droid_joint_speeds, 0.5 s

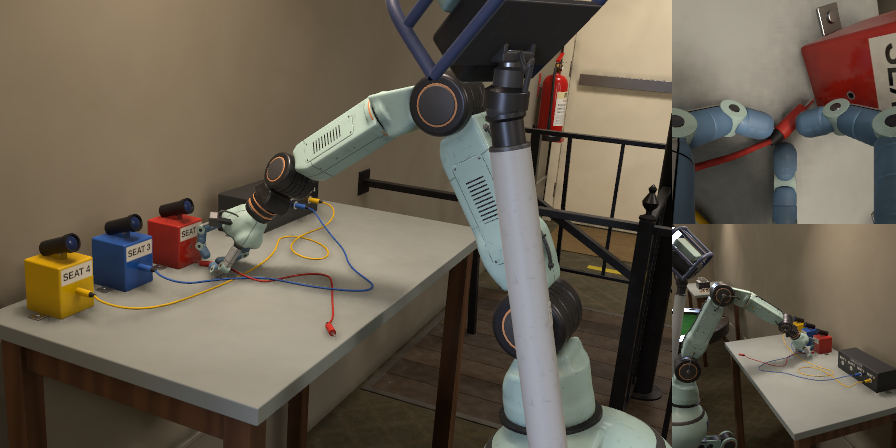R joints 3 10 102 35 20 14, 628 10 829, 62 14 -77, 58 -75 32, 19, tips 0 -17 132, 16 9 132, -15 10 132. Torso joints 27. Base. Camera -238 1186 1336, 43 -86 -27, -88 -46 5

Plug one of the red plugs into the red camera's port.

[0.00, 0.00, 0.00, 0.02, 0.00, -0.01, 0.93, 0.000, 0.010, 0.000, -0.008, -0.004, 0.000, 0.008, -0.005, 0.000, 0.000, 0.000, 0.000, 0.000]
